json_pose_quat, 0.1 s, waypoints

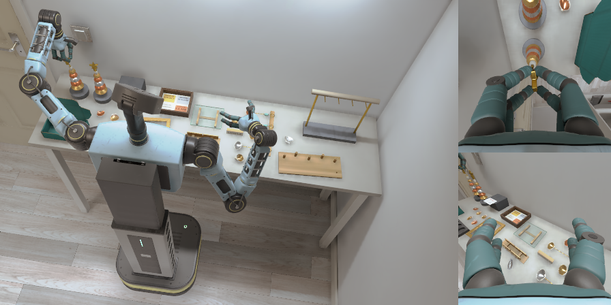R 332 -330 273, 76 56 -34, 59 -81 0, 112, tips 19 -66 131, 19 66 131, -19 66 131, -19 -66 131. L 526 474 248, 0 0 -100, -100 8 0, 2, tips 19 7 131, 19 -11 131, -19 -8 131, -19 10 130. Base. Camera -719 -339 1608, 53 1 -85, 12 -99 6
{"right": {"position": [0.332, -0.330, 0.273], "rotation": [0.179, -0.778, -0.254, -0.547], "gripper": 0.112, "thumb": [0.019, -0.066, 0.131], "index": [0.019, 0.066, 0.131], "middle": [-0.019, 0.066, 0.131], "ring": [-0.019, -0.066, 0.131]}, "left": {"position": [0.526, 0.474, 0.248], "rotation": [0.002, -0.680, 0.734, -0.001], "gripper": 0.002, "thumb": [0.019, 0.007, 0.131], "index": [0.019, -0.011, 0.131], "middle": [-0.019, -0.008, 0.131], "ring": [-0.019, 0.010, 0.130]}, "base": [0.000, 0.000, 0.000]}

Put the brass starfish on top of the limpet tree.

{"right": {"position": [0.332, -0.329, 0.273], "rotation": [0.179, -0.777, -0.254, -0.547]}, "left": {"position": [0.530, 0.466, 0.242], "gripper": 0.000, "thumb": [0.018, -0.005, 0.125], "index": [0.020, 0.010, 0.120], "middle": [-0.019, 0.009, 0.122], "ring": [-0.019, -0.008, 0.120]}}
